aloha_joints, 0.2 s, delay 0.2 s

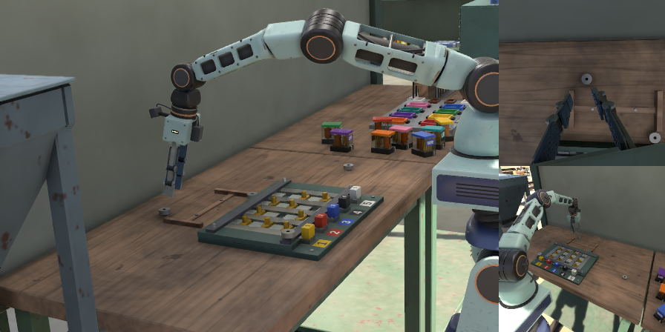R joints -25 66 -29 49 32 57 -14, 749 177 971, 23 6 -97, 26 -97 1, 44. Torso joints 439. Base. Camera -335 1634 1539, 49 -83 -28, -87 -49 -6
[-0.445, 1.152, -0.510, 0.860, 0.550, 0.989, -0.249, 0.32, 0.439, 0.000, 0.000, 0.000]

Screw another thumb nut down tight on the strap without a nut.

[-0.336, 1.314, -0.467, 0.597, 0.555, 1.022, -0.300, 0.32, 0.439, 0.000, 0.000, 0.000]
